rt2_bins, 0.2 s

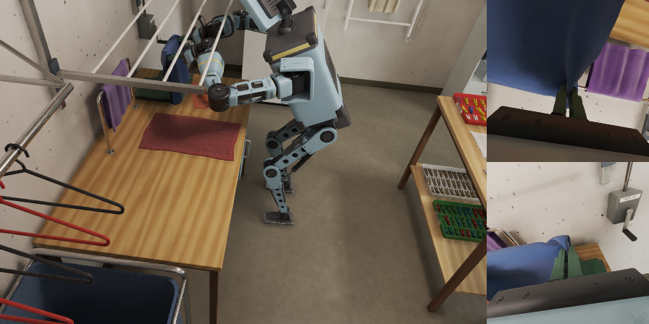R 659 -101 1069, 94 0 -34, -1 -100 -1, 4. L 660 97 1067, 94 1 -34, -1 100 1, 7. Base. Camera 180 1750 1994, 4 -73 -69, -99 -11 6

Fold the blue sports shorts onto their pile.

0 128 128 128 128 128 128 255 128 128 128 128 128 128 255 128 112 128
